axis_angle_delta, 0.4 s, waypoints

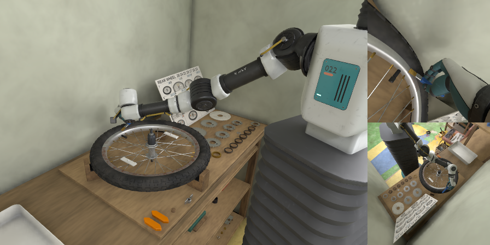R 327 -762 914, -52 -23 -82, 40 -92 0, 8, tips 16 33 124, 24 56 125, 7 57 125, -10 43 56, -22 42 51. Base. Camera 706 316 1477, -48 -75 -45, -85 52 4

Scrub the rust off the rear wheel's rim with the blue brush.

position: -6.7 0.7 0.0; rotation: 0.01 0.01 -1.00 17.6; gripper: 0.0; thumb: 0.3 2.3 -0.8; index: -0.3 -1.1 -0.4; middle: -0.1 -1.1 -0.6; ring: 0.0 0.0 0.0; little: 0.1 -0.1 0.1
